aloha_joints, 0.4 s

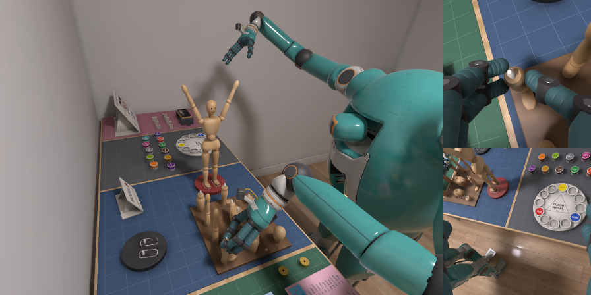R joints 41 91 5 67 123 -99 60, 443 -500 419, 43 61 -67, 61 -74 -28, 126, tips 0 -75 146, 12 74 147, -12 74 147. L joints 54 56 -56 119 -156 86 -25, 524 232 90, 67 17 -72, 0 -97 -22, 14, tips 0 16 145, 12 -16 147, -12 -15 147. Torso joints 481. Base. Camera 580 623 584, -6 -87 -49, -100 5 4
[0.936, 0.984, -0.973, 2.076, -2.715, 1.496, -0.440, 0.11, 0.000, 0.016, 0.145, 0.012, -0.016, 0.147, -0.012, -0.015, 0.147, 0.723, 1.591, 0.087, 1.167, 2.142, -1.727, 1.052, 1.00, 0.000, -0.075, 0.146, 0.012, 0.074, 0.147, -0.012, 0.074, 0.147, 0.481, 0.000, 0.000, 0.000]

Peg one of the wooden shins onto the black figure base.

[1.023, 1.009, -0.915, 2.092, -2.598, 1.551, -0.488, 0.08, 0.000, 0.013, 0.145, 0.012, -0.015, 0.147, -0.012, -0.014, 0.146, 0.724, 1.591, 0.086, 1.166, 2.141, -1.728, 1.052, 1.00, 0.000, -0.075, 0.146, 0.012, 0.074, 0.147, -0.012, 0.074, 0.147, 0.481, 0.000, 0.000, 0.000]
